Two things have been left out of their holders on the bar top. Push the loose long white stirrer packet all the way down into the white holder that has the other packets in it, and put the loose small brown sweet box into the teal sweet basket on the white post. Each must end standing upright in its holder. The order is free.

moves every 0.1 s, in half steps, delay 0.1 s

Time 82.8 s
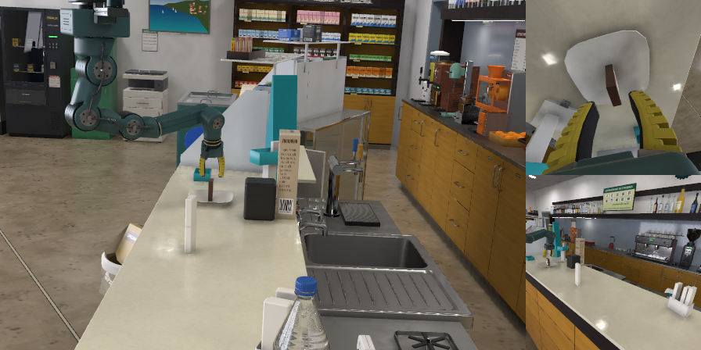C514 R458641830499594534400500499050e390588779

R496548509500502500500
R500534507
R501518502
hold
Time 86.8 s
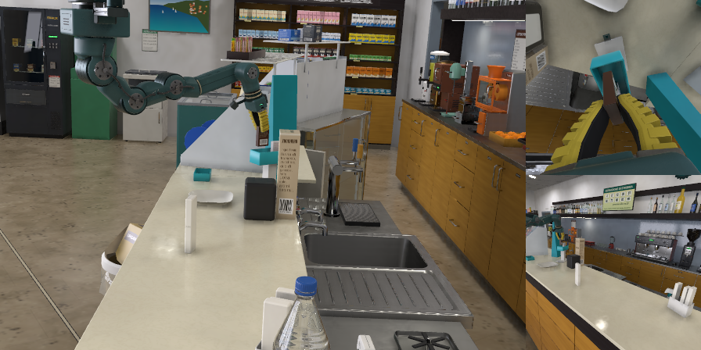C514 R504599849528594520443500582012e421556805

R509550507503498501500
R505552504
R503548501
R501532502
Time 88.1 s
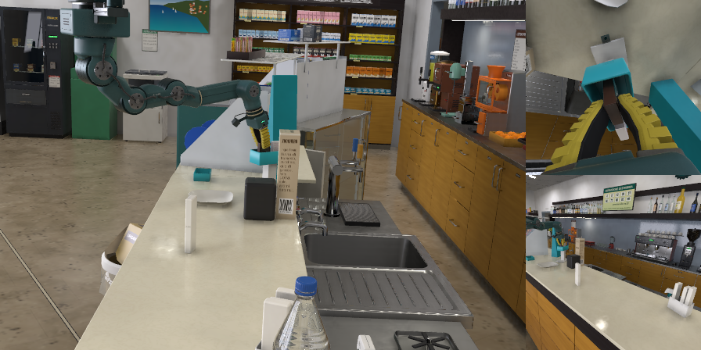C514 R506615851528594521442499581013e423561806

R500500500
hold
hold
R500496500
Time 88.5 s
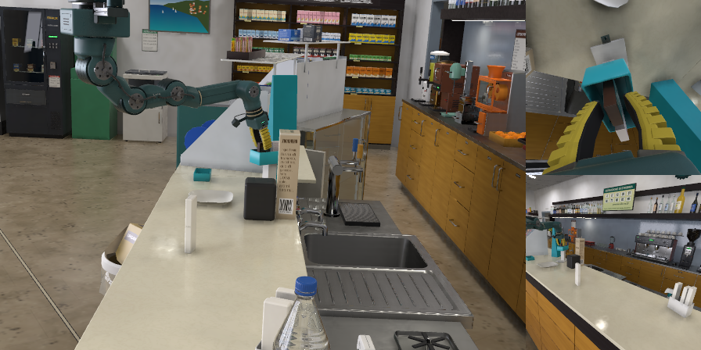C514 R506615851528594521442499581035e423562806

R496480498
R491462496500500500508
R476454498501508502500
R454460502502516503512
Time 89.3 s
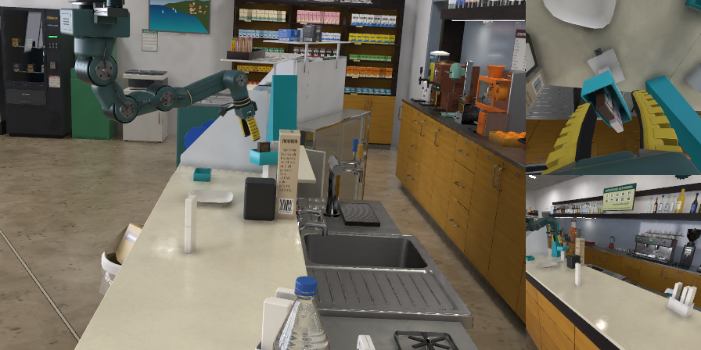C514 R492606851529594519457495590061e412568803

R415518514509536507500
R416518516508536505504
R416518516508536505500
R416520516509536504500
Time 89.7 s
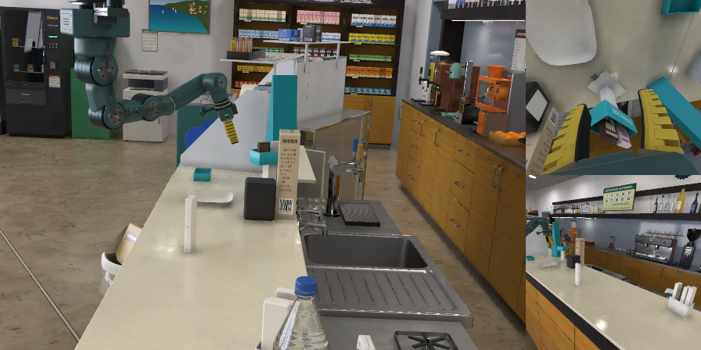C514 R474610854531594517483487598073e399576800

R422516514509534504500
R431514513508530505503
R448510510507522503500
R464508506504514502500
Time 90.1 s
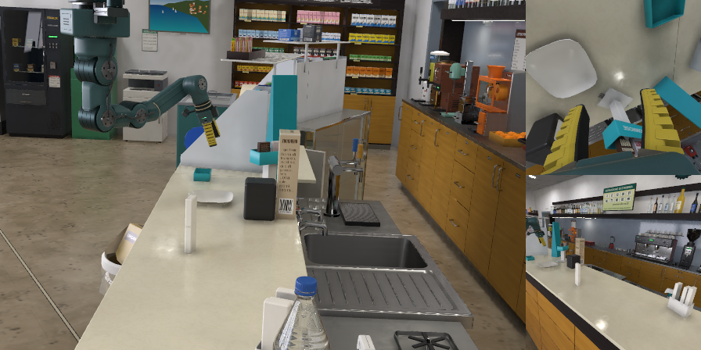C514 R457613857533593516508481598076e389582797

R483504503
Re505536509
R500502500500500500500
hold
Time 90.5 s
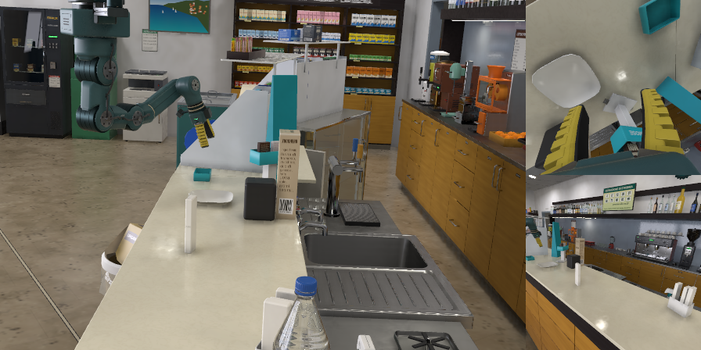C514 R452614858533593515515479597076e386584797

hold
hold
B503499500
B508496500
B514492500
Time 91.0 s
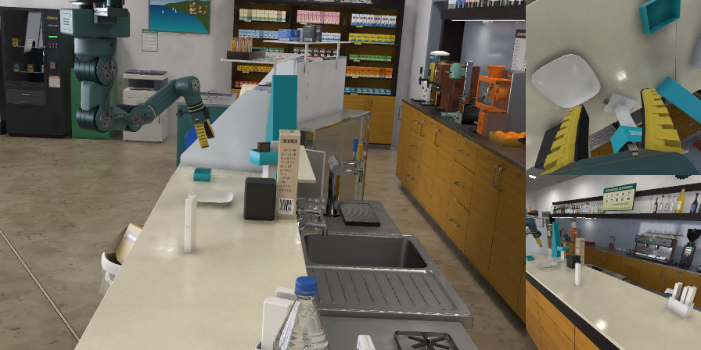C514 R452614858533593515515479597076e387585796

B520488500
B526485500
B532482500
B537479500
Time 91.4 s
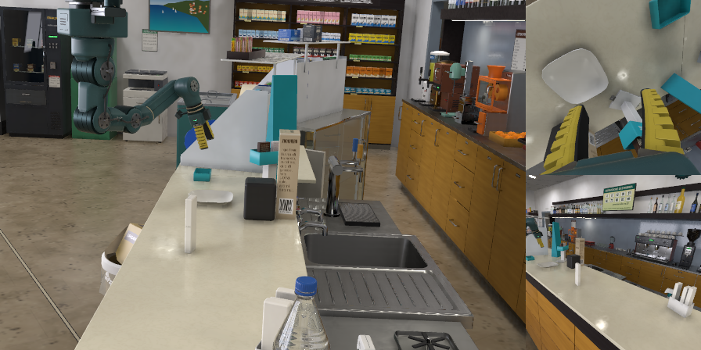C514 R452614848533593515515479597076e387585787

B541477501
B545474501
B549472500
B553470500
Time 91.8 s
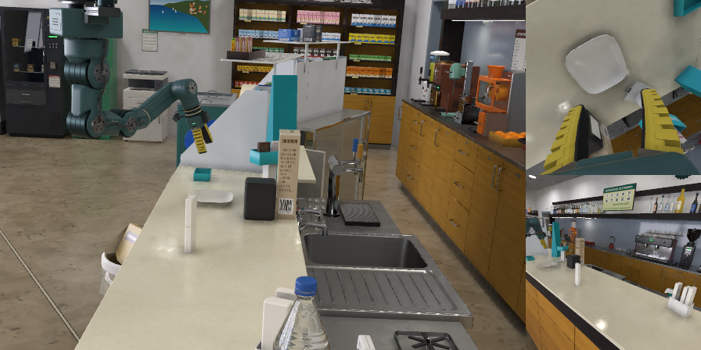C514 R452614828533593515515479597076e386585766

B556468501
B559467501
B560466500
B561464500
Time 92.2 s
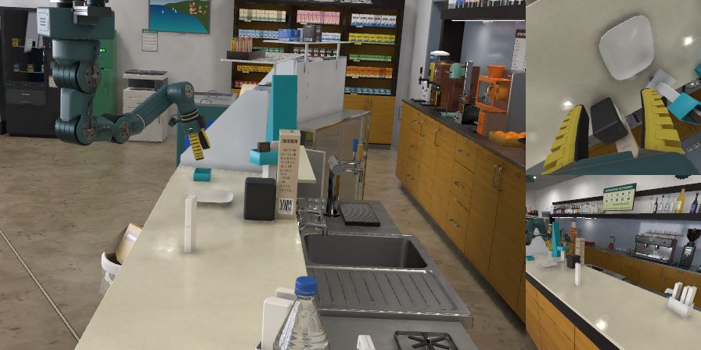C514 R452614800533593515514479597076e387585738

R500500500 B562464501
B563464501
B563464500
B562465500
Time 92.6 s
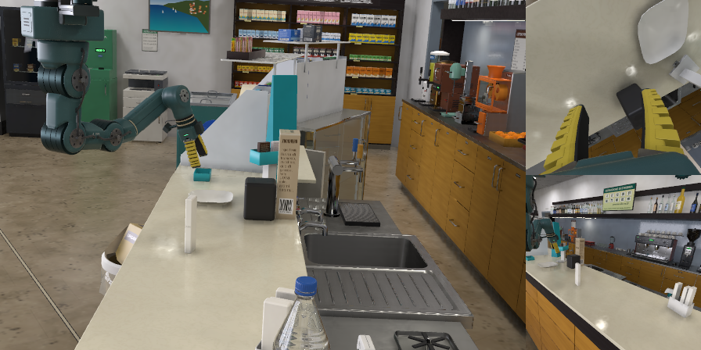C514 R452614769533593515514479597076e387585707

B560466501
B558466501
B555467500
B552470500
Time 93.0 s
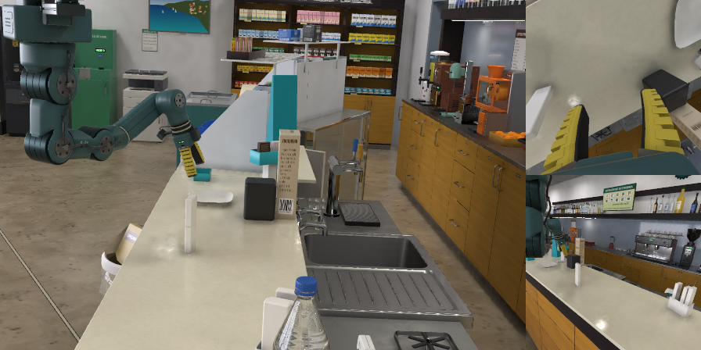C514 R452614739533593515514479597076e387585676

B549472501
B545474501
B541477500
B536479500
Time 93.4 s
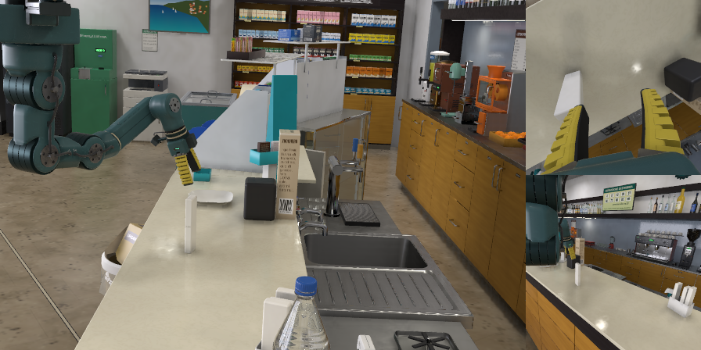C514 R452614713533593515514479597076e387585651

B531482500
B526485500
B520488500
B514492500
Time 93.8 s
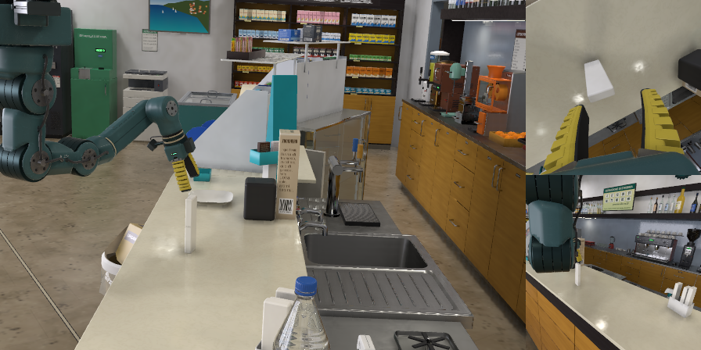C514 R452614697533593516514479597076e387585635

B508496500
hold
hold
R503516505
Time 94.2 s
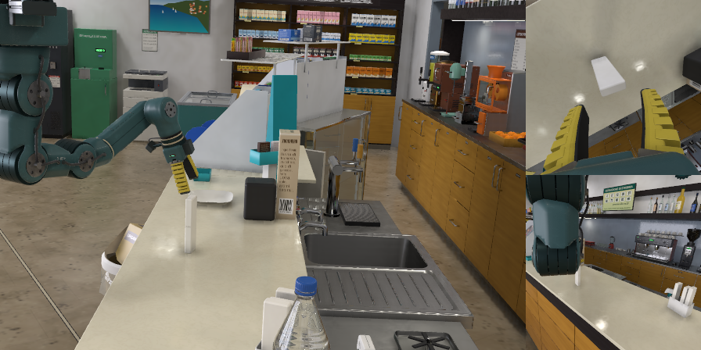C514 R452614693533593516514479597076e387585630

R506532510
R507544512501498502500
R508548509
R507542503
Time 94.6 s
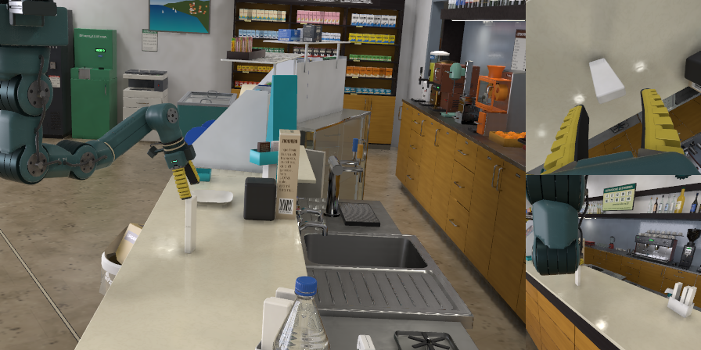C514 R453620695532593516514479597076e387586631

R505530504
hold
R500504500
hold
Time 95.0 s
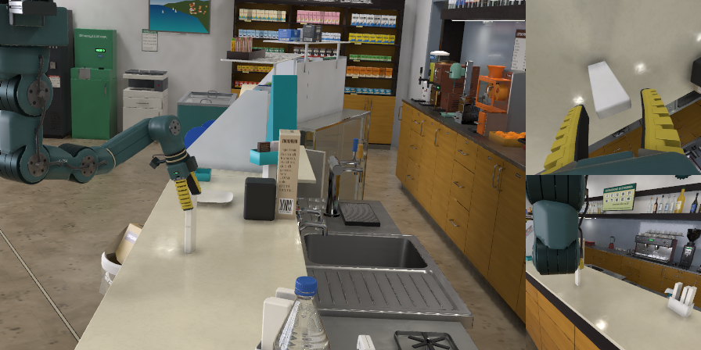C514 R454627695532593516513479597076e388588631

R500502500500500500460
R500500500500500500460
R500500500500500500460
R500500500500500500460
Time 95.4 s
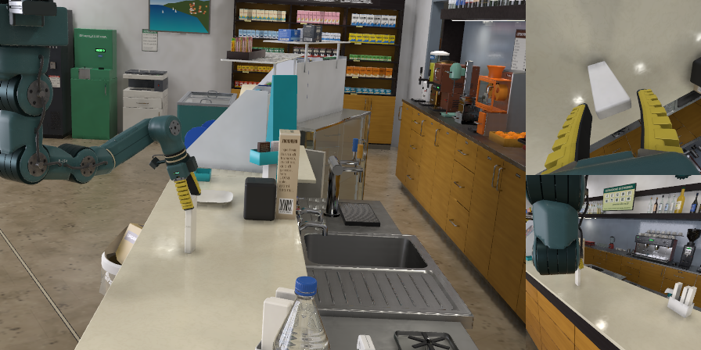C514 R454627695532593516513479597063e388588631

R500500500500500500460
R500500500500500500490
R500502500502500499490
R500502500502500499490
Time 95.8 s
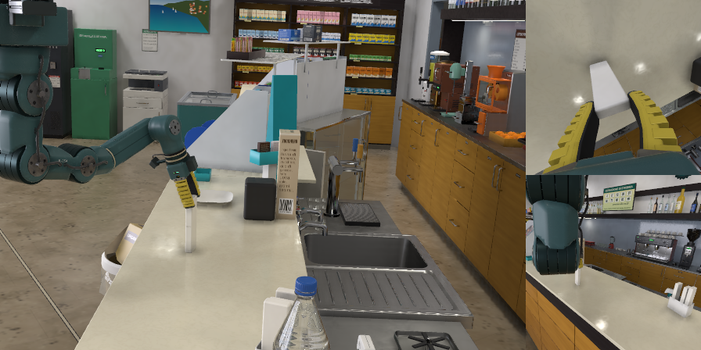C514 R454627695532593516513479597048e388588631

R500502500500500500490
hold
hold
hold
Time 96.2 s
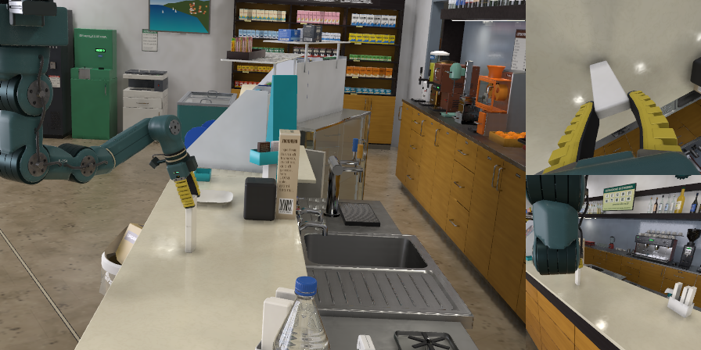C514 R454627695532593516513479597047e388588631

hold
R500480500
R502458496
R510440478502508499500
R519438451500516500500
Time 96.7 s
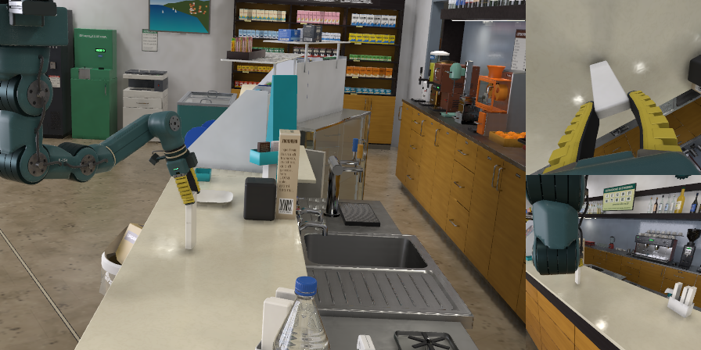C514 R454623695532593516513479597047e388587631

R528446427500522500500
R534456409498526501500
R536460401498530501500
R539460402498530501500
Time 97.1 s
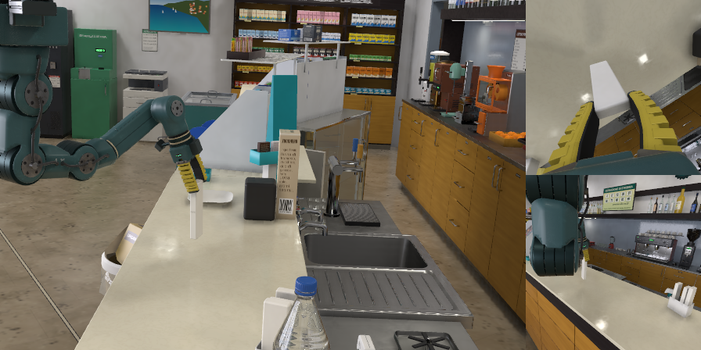C514 R460611680534593512528478594047e389585627

R539464402498530501500
R539466402500532500500
R538466400499532498500
R537468398497530499500
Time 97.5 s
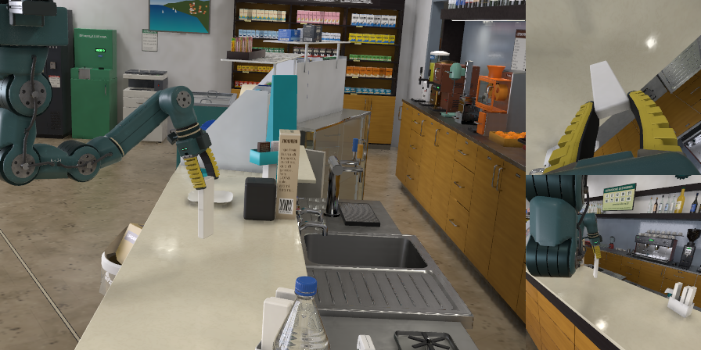C514 R468603659536593504548478585047e392584621

R538470400498530501500
R538472400498532501500
R540474399498532501500
R540474399499530498500
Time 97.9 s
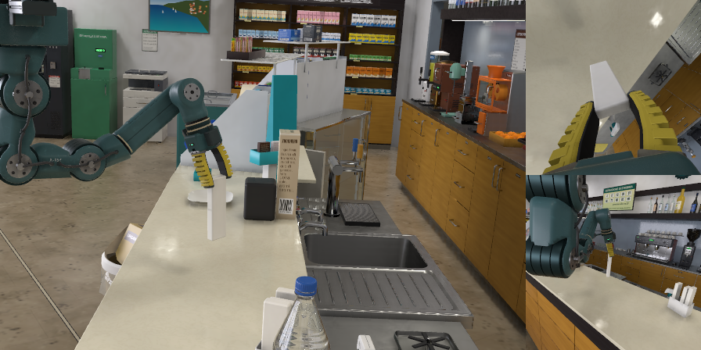C514 R476596637535593496566478571047e397582617

R540474399499530498500
R537478398499532498500
R539480397500532500500
R539482397498532501500
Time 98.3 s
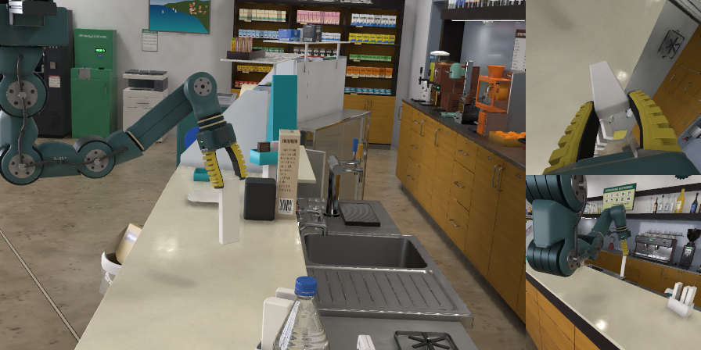C514 R485591615534593488581478554047e405578613

R540480399497530499500
R539484397499530498500
R539486397499532498500
R540486399499532498500
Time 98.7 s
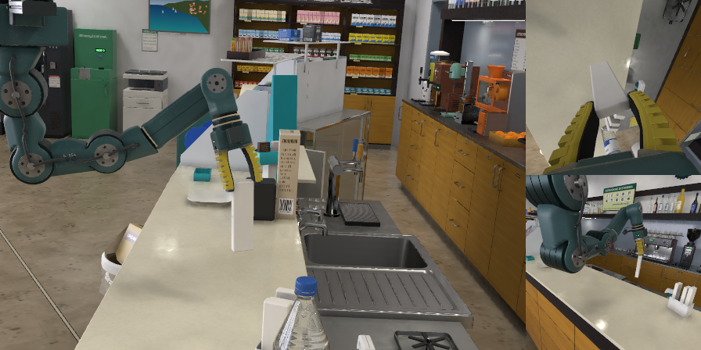C514 R493587593529594480592479534047e414573607

R540488399499530498500
R539490397499530498500
R540492396499532498500
R540492396499532498500
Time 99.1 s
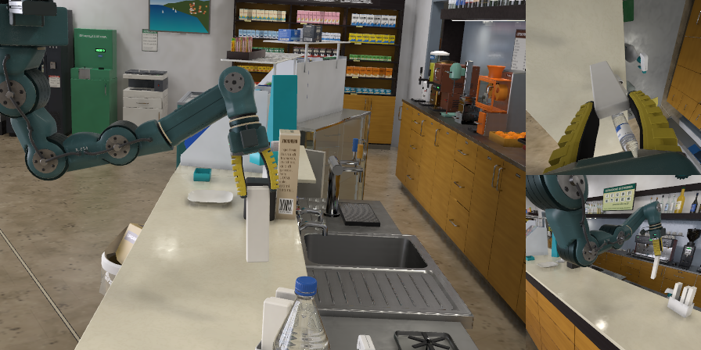C514 R502584570524594474597479511047e424566599

R540494399499530498500
R541496401499530498500
R538498405499530498500
R535496414499526498500e545442459
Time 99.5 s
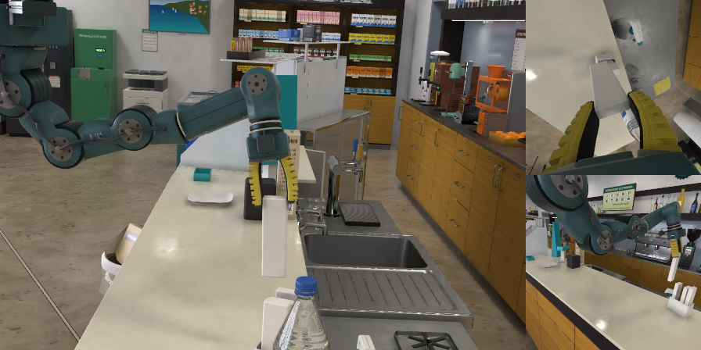C514 R511583548516594469597479488047e435554589

R527498437499518498500e533462469
R517498459498512497500e523476479
R509500480
hold
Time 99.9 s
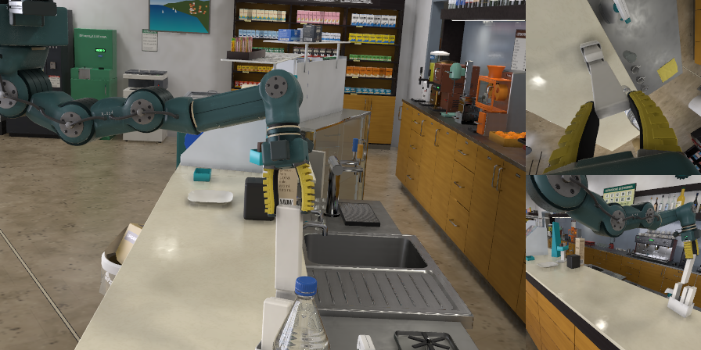C514 R516583533512594467594479473047e443544582

R503502501500500500500
hold
hold
R498504513499502505500
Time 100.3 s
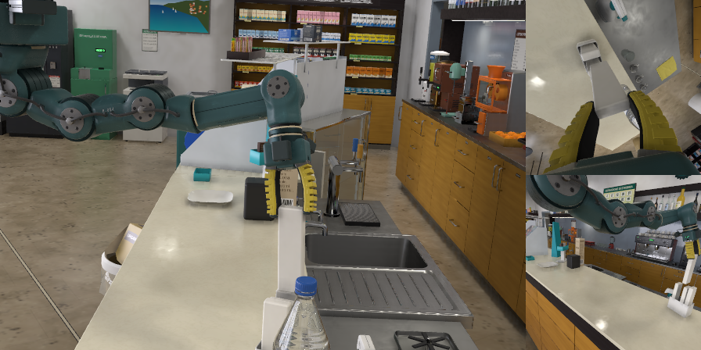C514 R517583532512593466594478472047e443543581

R496506521496502509500e510496513
R499514517
R499524505499500503500
R500528500
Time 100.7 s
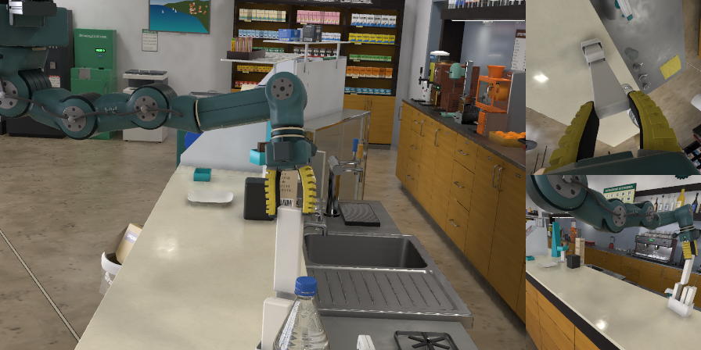C514 R516585535508593465594482472047e444544583

R500534500
R500550500
R500566500
R500580500
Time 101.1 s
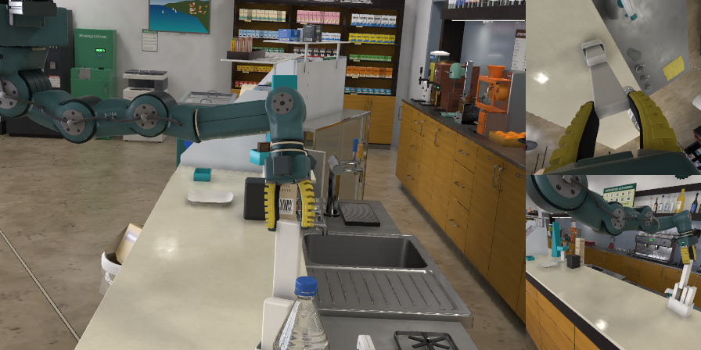C514 R516593535507593465594482472047e444548583

R500586500
R500586500
R500582500
R502566499
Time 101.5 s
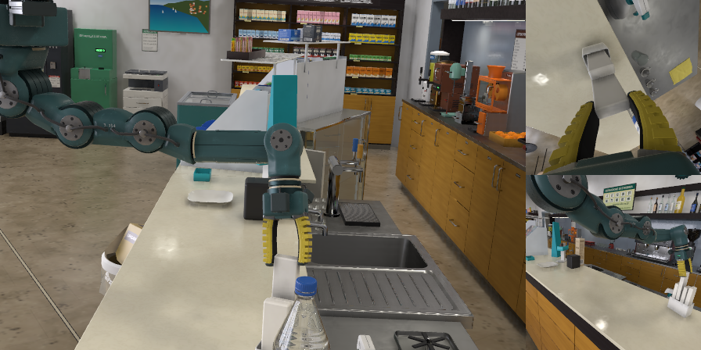C514 R516611535507593465594482472047e443557583

R502548499
R502532499
R500524500
R500520500
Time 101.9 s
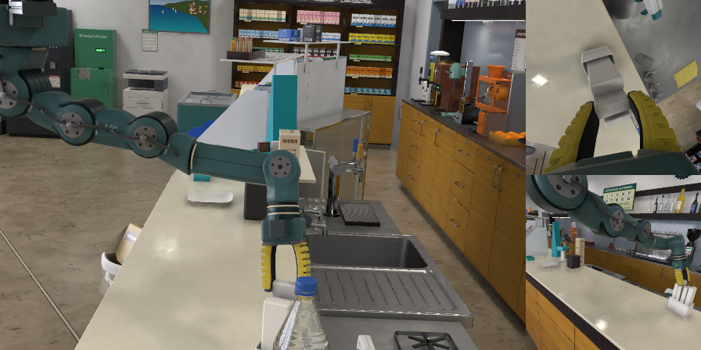C514 R516623535507593465594482472047e444559583

R500516500
R501508502e502500499
Re503506501
R500500500
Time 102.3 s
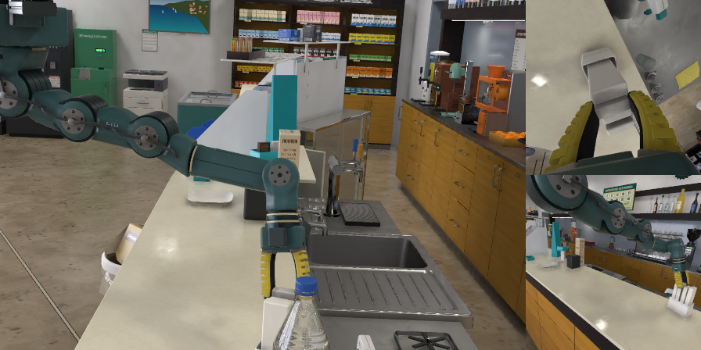C514 R516626535507593465594482472047e444558583

hold
hold
hold
R500500500500500500519
hold
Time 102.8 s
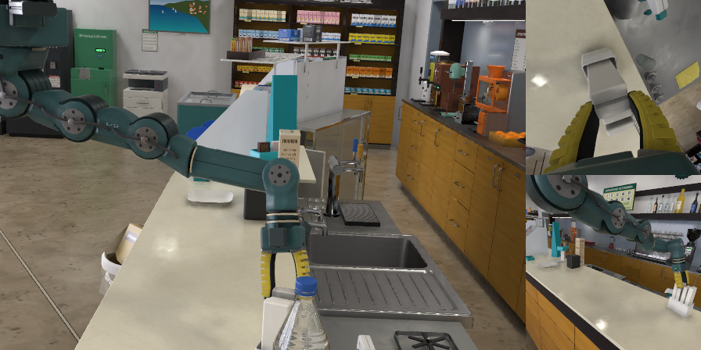C514 R516626535507593465594482472047e444559583

hold
hold
R501492502e497506502
R500478504e495522503
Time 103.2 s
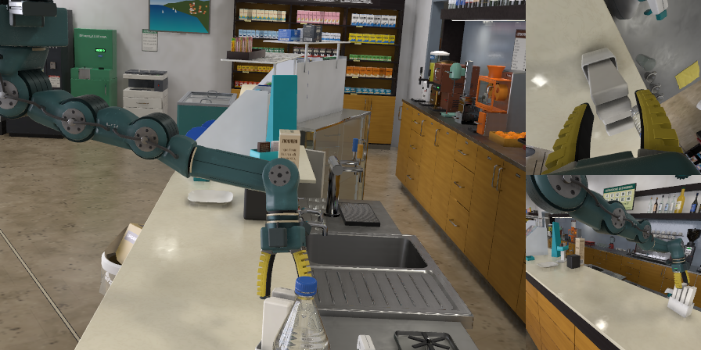C514 R516626535507593465594482472065e444559583

R499464510500500500504e491532505
R496452516e492530510
R496442528500500500509e492526514
R492442545e493526523
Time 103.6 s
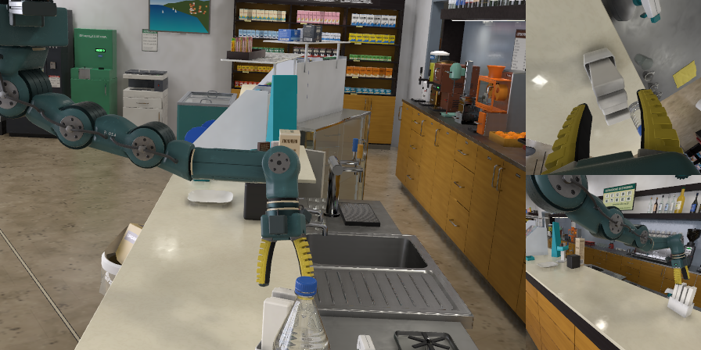C514 R516618537508593465594482472069e442565584

R489450556499500503503
R491458555
R494466544
R494476532
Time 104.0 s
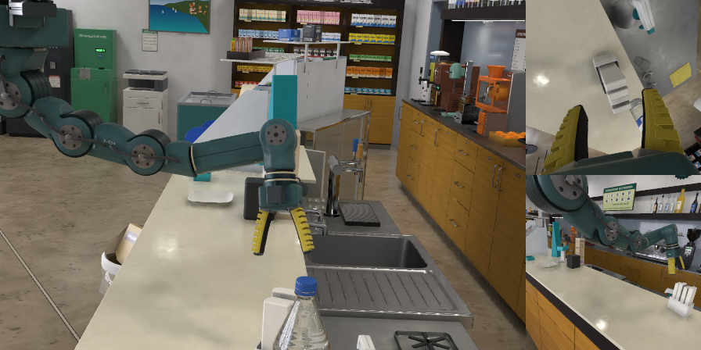C514 R514607548508593465594482472079e440570590

R495486519
hold
hold
hold
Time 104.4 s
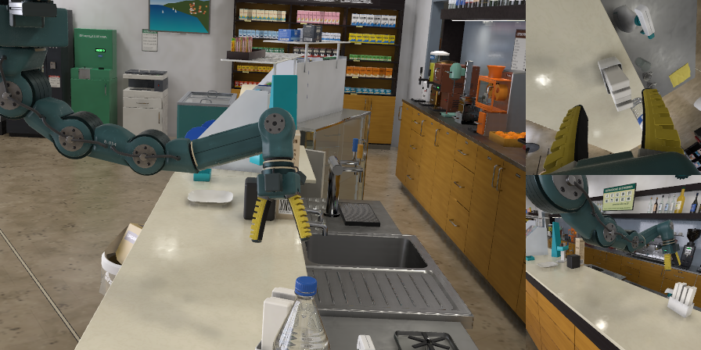C514 R513603553507593464594482472079e440570592

hold
hold
hold
hold
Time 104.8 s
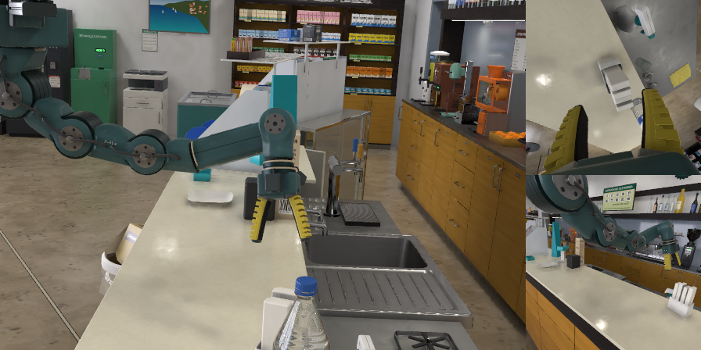C514 R513604552507593465594482472079e440570592

hold
hold
hold
hold
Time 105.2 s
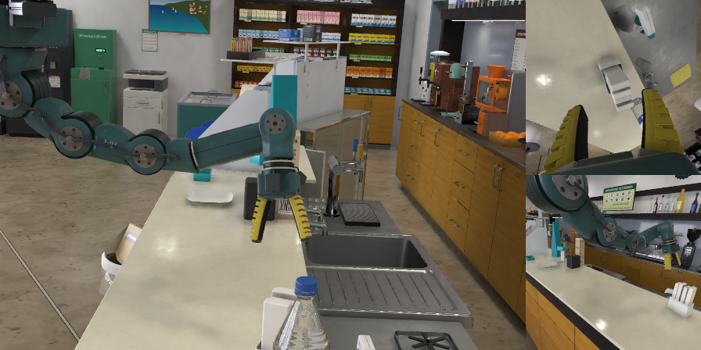C514 R513604552507593465594482472079e440570592

done
